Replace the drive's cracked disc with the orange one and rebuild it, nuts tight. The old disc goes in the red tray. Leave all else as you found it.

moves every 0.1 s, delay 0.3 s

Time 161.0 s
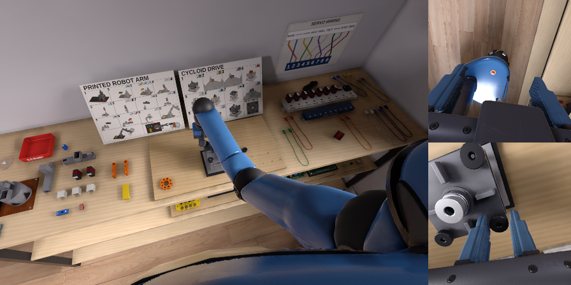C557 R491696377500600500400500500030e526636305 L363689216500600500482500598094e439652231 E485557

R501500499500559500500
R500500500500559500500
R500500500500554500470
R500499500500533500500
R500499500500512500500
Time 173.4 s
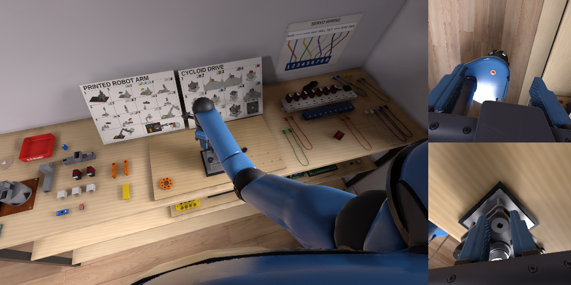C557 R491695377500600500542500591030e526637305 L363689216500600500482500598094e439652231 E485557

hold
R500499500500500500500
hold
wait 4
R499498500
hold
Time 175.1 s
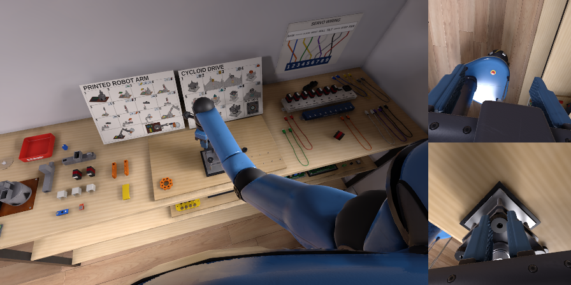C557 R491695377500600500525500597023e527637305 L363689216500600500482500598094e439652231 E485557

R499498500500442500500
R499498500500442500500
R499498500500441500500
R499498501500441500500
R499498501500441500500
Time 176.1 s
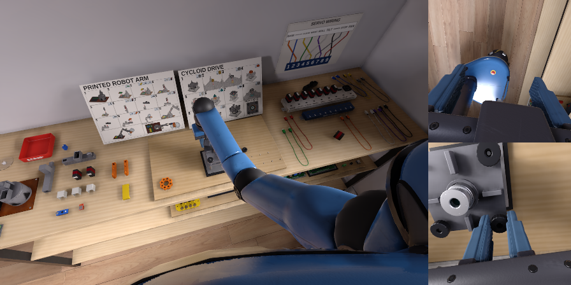C557 R491695377500600500409500459023e526637305 L363689216500600500482500598094e439652231 E485557

R499498500500441500500
R499498500500441500500
R499498500500441500500
R499498500500442500500
R499498500500442500500
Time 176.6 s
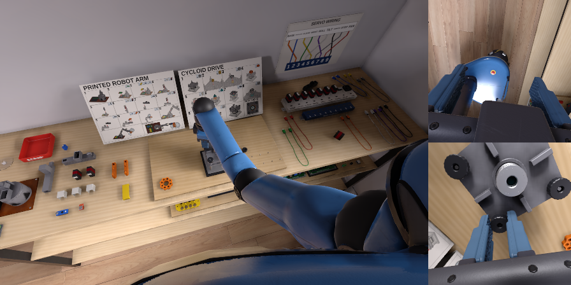C557 R491695377500600500497500400023e527637305 L363689216500600500482500598094e439652231 E485557

R499498500500441500500
R499500500500441500500
R499500500500442500500
R500500500500446500500
R500499500500466501500
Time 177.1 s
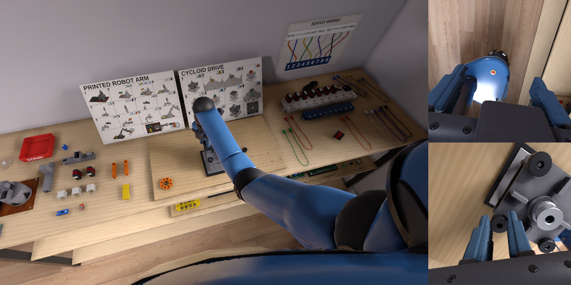C557 R491695377500600500589500454023e526636305 L363689216500600500482500598094e439652231 E485557

R500497499
R500497499500498500500
hold
hold
hold
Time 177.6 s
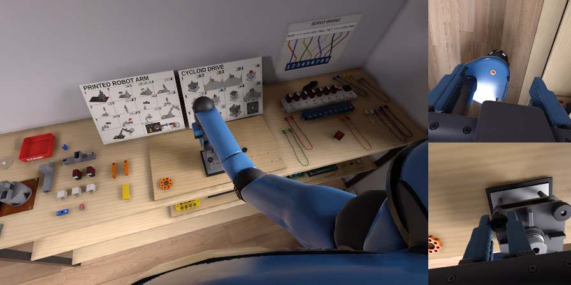C557 R491694377500600500596500526023e527637305 L363689216500600500482500598094e439652231 E485557

hold
R500500500
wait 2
R500496500
R502491500500504500500
R511484501500524500500
R523481503500545500500
R533486505499554500500
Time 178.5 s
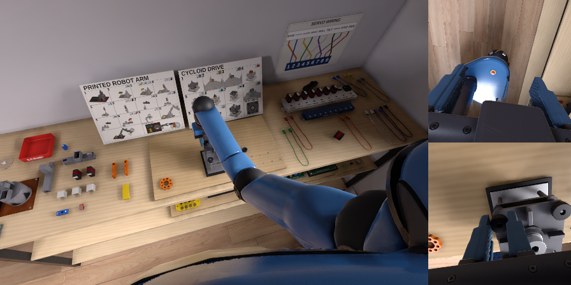C557 R491693377500600500596500527023e527637305 L363689216500600500482500598094e439652231 E485557

R539495506499555500500
R541503506500555500500
R541508507500556499500
R540511507500556499500
R538515505500555500500
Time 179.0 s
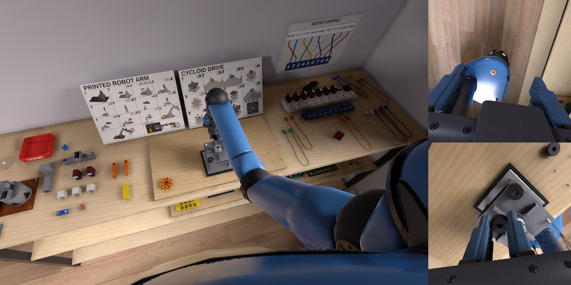C557 R505686379499600500587500451023e532638305 L363689216500600500482500598094e439652231 E485557

R535521505500555500500
R533525505500555500500
R532527505500556499500
R531527505500556499500
R531527505501555500500
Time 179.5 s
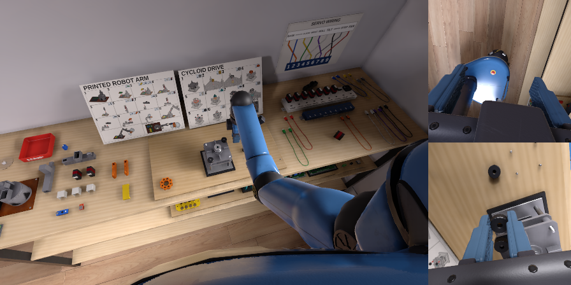C557 R526694382500600500499500400023e541640304 L363689216500600500482500598094e439652231 E485557

R530527505501555500500
R525527504500556500500
R519526503500552500500
R510521501500532500500
R503515500
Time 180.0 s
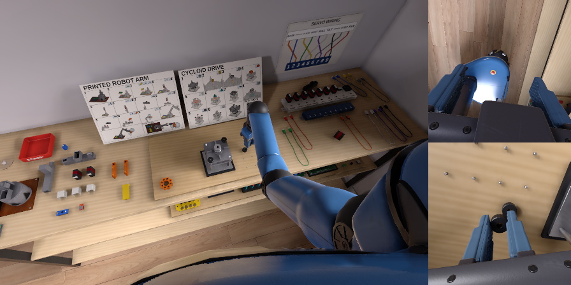C557 R543710385500600500412500452023e547639306 L363689216500600500482500598094e439652231 E485557

R500507500
hold
hold
hold
R500500500500500500513
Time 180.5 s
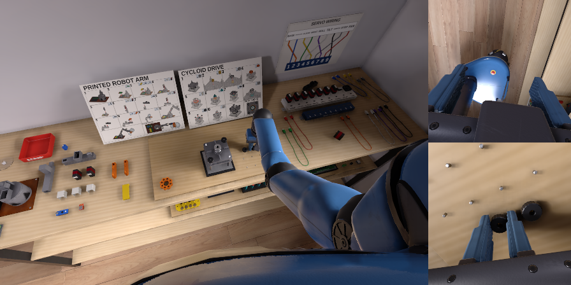C557 R549720386500600500400500500023e549637310 L363689216500600500482500598094e439652231 E485557

hold
hold
hold
R500498500
R500493500
R498486500500504500500
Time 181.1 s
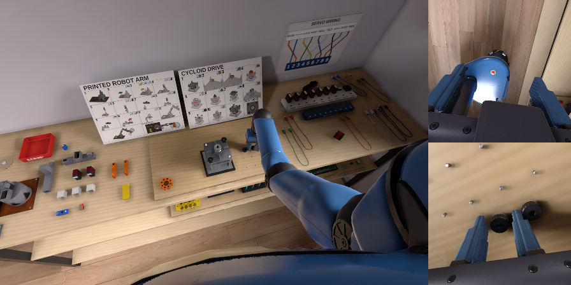C557 R549720386500600500400500500036e549637310 L363689216500600500482500598094e439652231 E485557

R491478499500524500500
R482472497500545500500
R476472497500553500500
R473474497500554500500
R473476497499554500500
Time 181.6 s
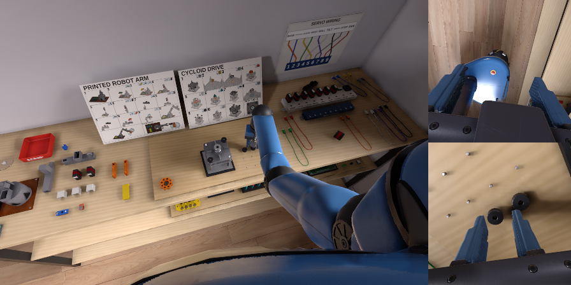C557 R546712386500600500403500525036e548638308 L363689216500600500482500598094e439652231 E485557

R473476497499554500500
R473476498500554500500
R472477497500554500500
R471479497500554500500
R469482497500553500500
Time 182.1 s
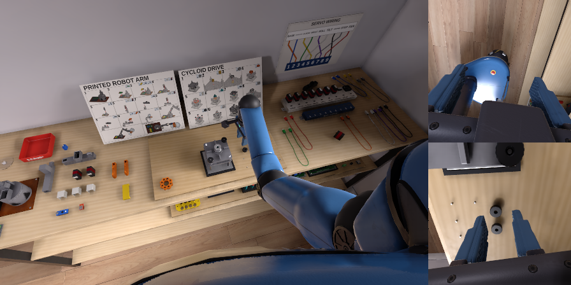C557 R531698384500600500472500596036e543640305 L363689216500600500482500598094e439652231 E485557

R470490497500553501500
R473500497500554501500
R481505498500542500500
R492503499500520500500
hold
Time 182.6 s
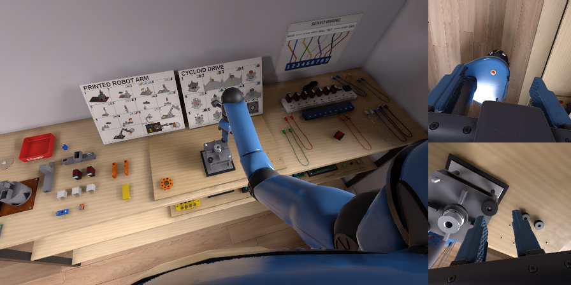C557 R515690383500600500567500574036e537639306 L363689216500600500482500598094e439652231 E485557

hold
hold
R501504501
R501509501
R500511501
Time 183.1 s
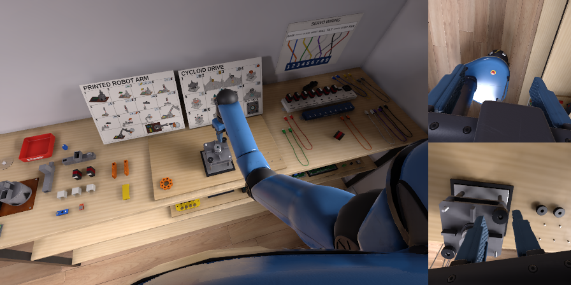C557 R511691382500600500585500553036e535638306 L363689216500600500482500598094e439652231 E485557

R500511500500500500464
R500507500
hold
hold
hold
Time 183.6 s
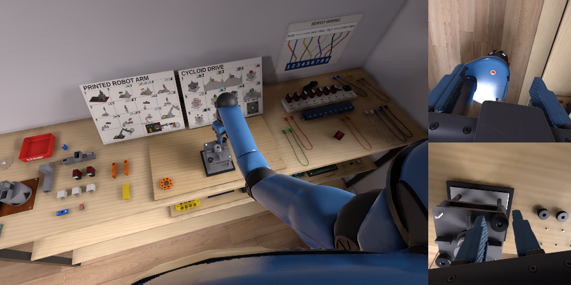C557 R512696382500600500585500553036e535638306 L363689216500600500482500598094e439652231 E485557

hold
R500499500500496500500
R500499500500475500500
R500499500500453500500
R500499500500443500500
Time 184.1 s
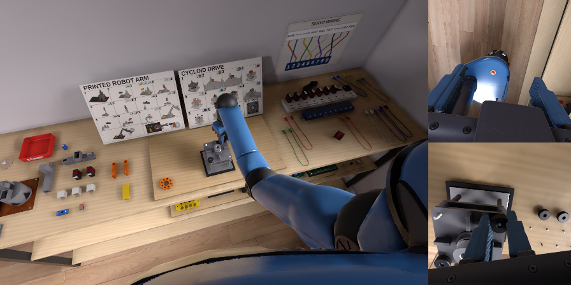C557 R512696383500600500585500553023e535638306 L363689216500600500482500598094e439652231 E485557

R501499500500441500500
R501499500500441500500
R501499500500442500500
R501499501500442500500
R501499501500441500500
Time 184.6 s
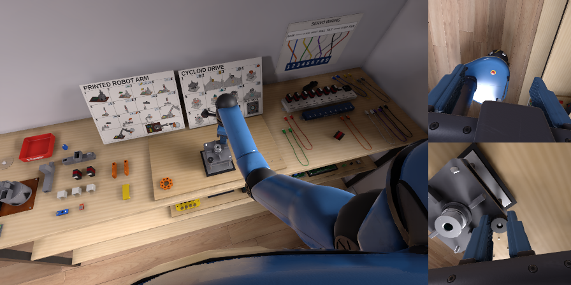C557 R512696382500600500508500600023e535638306 L363689216500600500482500598094e439652231 E485557

R501499501500441500500
R500499501500441500500
R500499501500441500500
R500499501500441500500
R500499502500442500500
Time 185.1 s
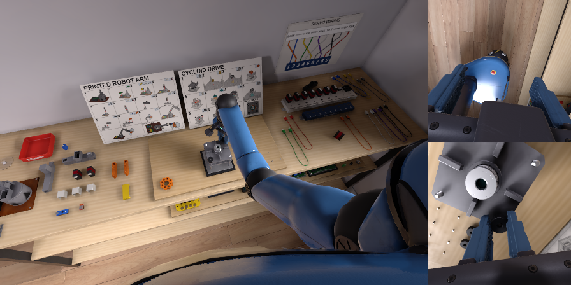C557 R512696382500600500414500551023e535638306 L363689216500600500482500598094e439652231 E485557

R500499502500441500500
R500499502500441501500
R499499501500441501500
R499499501500442500500
R499499501500442500500
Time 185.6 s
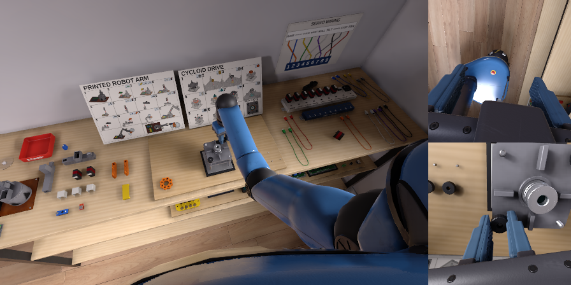C557 R512696382500600500417500444023e535638306 L363689216500600500482500598094e439652231 E485557

R499499501500441500500
R499499501500441500500
R499499501500441500500
R499499500500441500500
R499499500499441500500
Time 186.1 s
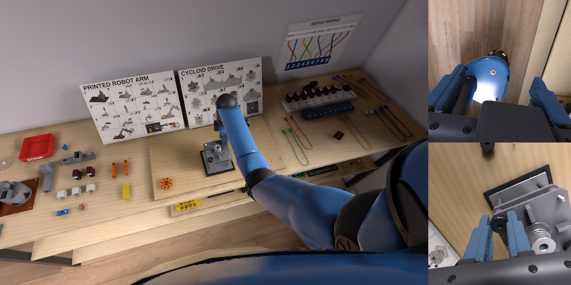C557 R512696382500600500514500401023e535638306 L363689216500600500482500598094e439652231 E485557

R499499500499442500500
R499499500500442500500
R499499500500445500510
R500499500500466500507
R500499500500488500500
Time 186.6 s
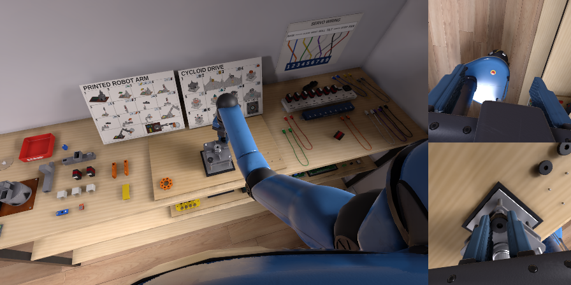C557 R512696383500600500595500469023e535638306 L363689216500600500482500598094e439652231 E485557

R500500499
hold
hold
hold
hold
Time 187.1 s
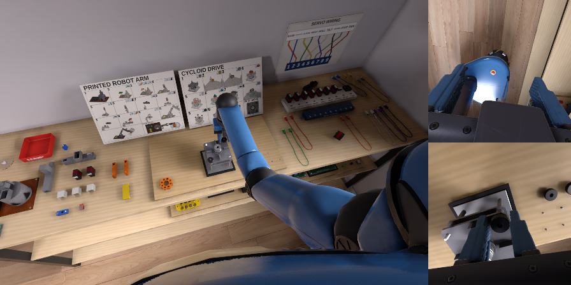C557 R512696383500600500599500511030e535638306 L363689216500600500482500598094e439652231 E485557

hold
R500500500500525500500
R500500500500550500500
R500499500500558500500
R500499500500558500500
R500500500500559500500
R500500500500559500500
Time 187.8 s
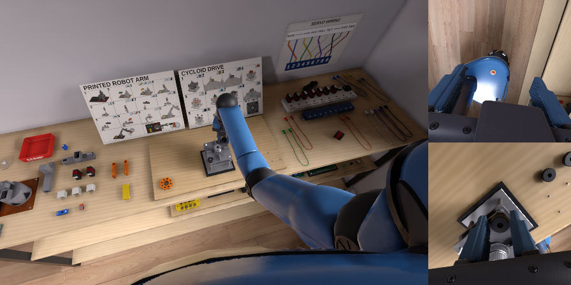C557 R512696383500600500593500463030e535638306 L363689216500600500482500598094e439652231 E485557

R500500500500559500500
R500500500500558500500
R500500500500558500500
R500499499500559500500
R500499499500559500500
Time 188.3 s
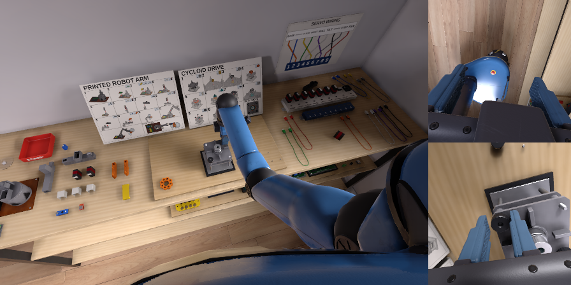C557 R512696383500600500507500400030e535638306 L363689216500600500482500598094e439652231 E485557

R500500500500559500500
R500500500500559500500
R500500500500558500500
R501500500500558501500
R501499500500559501500
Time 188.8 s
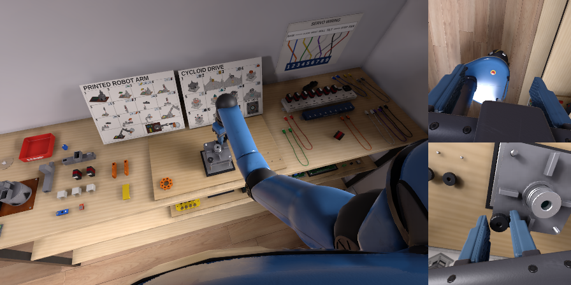C557 R511696383500600500413500451030e535638306 L363689216500600500482500598094e439652231 E485557

R500499500500559500500
R500500500500559500500
R500500500500558500500
R500500500500558500500
R500499500500559500500
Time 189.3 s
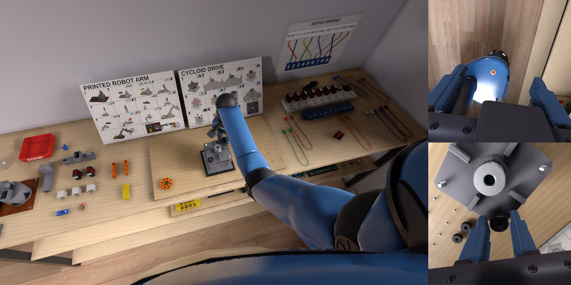C557 R512696383500600500418500557030e535638306 L363689216500600500482500598094e439652231 E485557

R500500500500555500470
R500500500500534500500
hold
hold
R500499501501496500500
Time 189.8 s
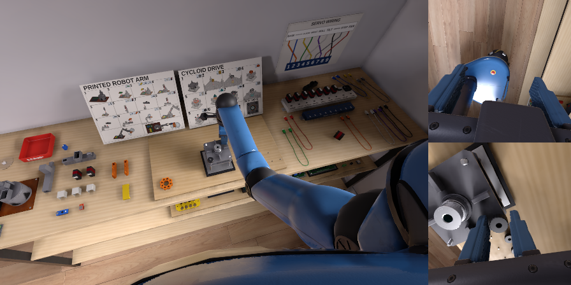C557 R512696383500600500508500600030e535638306 L363689216500600500482500598094e439652231 E485557

R500499501501475500500
R500499501501453501500
R500499501500443501500
R500499501500441500500
R500499501501441500500
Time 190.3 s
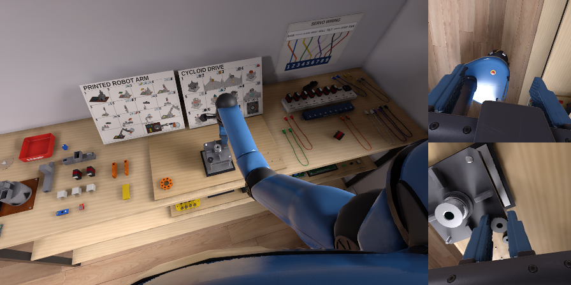C557 R512696382500600500486500599024e535638306 L363689216500600500482500598094e439652231 E485557

R500499501500441500500
R500499501500441500500
R500499501501441500500
R500499501500441500500
R500499501500441500500
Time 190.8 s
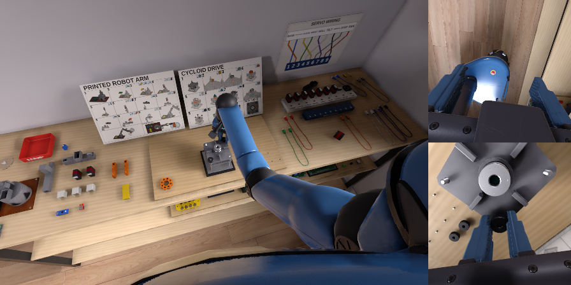C557 R512696382500600500405500530024e535638306 L363689216500600500482500598094e439652231 E485557

R500499501500442500500
R500499501500442501500
R500499501500441501500
R499499501500441500500
R499499501500441500500
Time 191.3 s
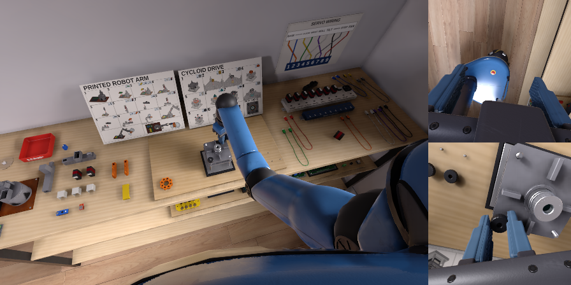C557 R512696382500600500431500427024e535638306 L363689216500600500482500598094e439652231 E485557

R499499501500441500500
R499499501500441500500
R500499500500441500500
R500499500500442500500
R500499500500442500500
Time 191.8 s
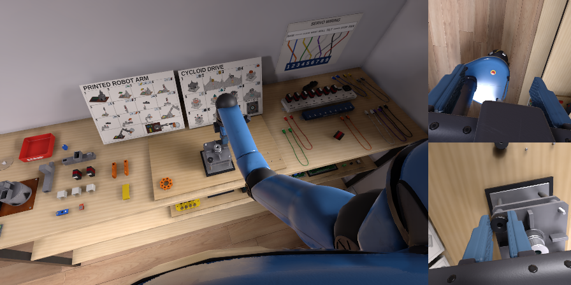C557 R512696383500600500536500407024e535638306 L363689216500600500482500598094e439652231 E485557

R499499500500441500500
R500499500500445500510
R500499500500466500506
R500499500500488500500
hold
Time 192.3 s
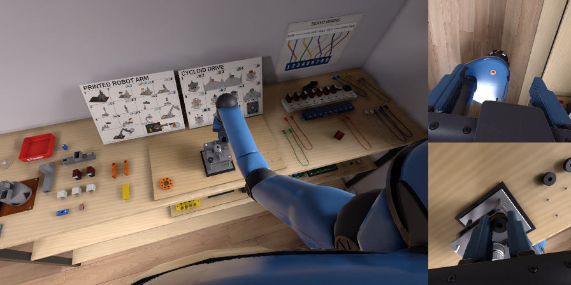C557 R512696382500600500600500491024e535638306 L363689216500600500482500598094e439652231 E485557

hold
hold
R500500500500526500500
R500500500500550500500
R500500500500558500500
R500500500500559500500
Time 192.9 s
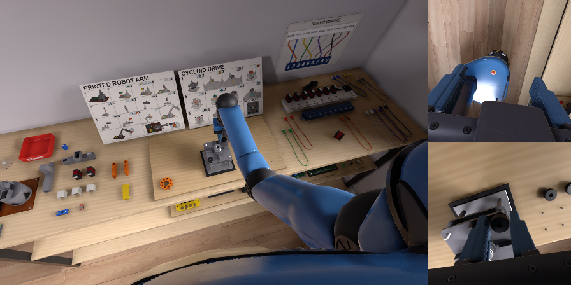C557 R512695383500600500599500511030e535638306 L363689216500600500482500598094e439652231 E485557

R500500500500559500500
R500500499500558500500
R500500499500558500500
R500499500500559500500
R500499500500559501500
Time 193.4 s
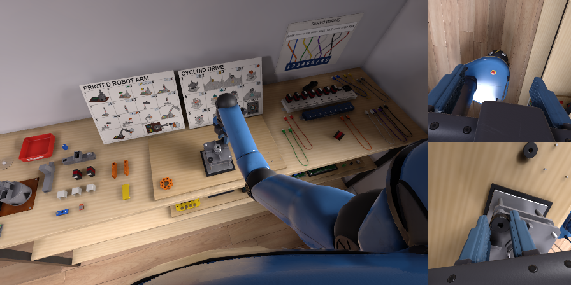C557 R512696383500600500559500419030e535638306 L363689216500600500482500598094e439652231 E485557

R500500500500559501500
R500500500500558500500
R500500500500558500500
R500500500500559500500
R501500500500559500500
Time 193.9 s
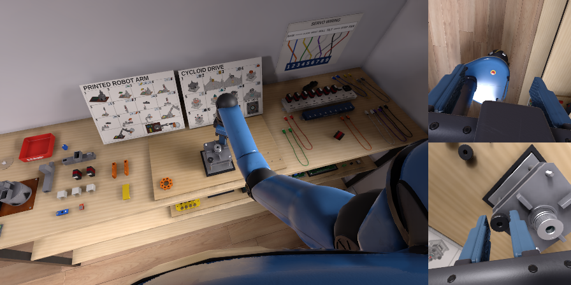C557 R512696382500600500453500412030e535638306 L363689216500600500482500598094e439652231 E485557

R500499500500559500500
R500499500500559501500
R500500500500558501500
R500500499500558500500
R500500499500559500500
